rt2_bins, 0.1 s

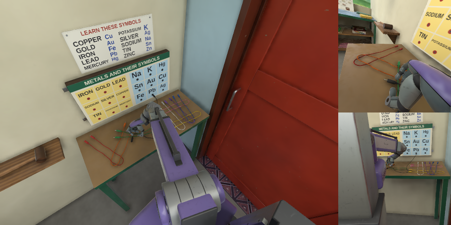R 541 -97 39, -24 30 -92, 80 60 -1, 9, tips 18 28 104, 18 68 105, 6 36 86, -9 31 79, -18 32 70. Base. Camera 13 116 855, 48 -46 -74, -69 -72 0

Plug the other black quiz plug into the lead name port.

0 132 132 124 128 133 131 232 128 128 127 128 128 128 128 128 128 128 128 128 128 128 128 128 128 128
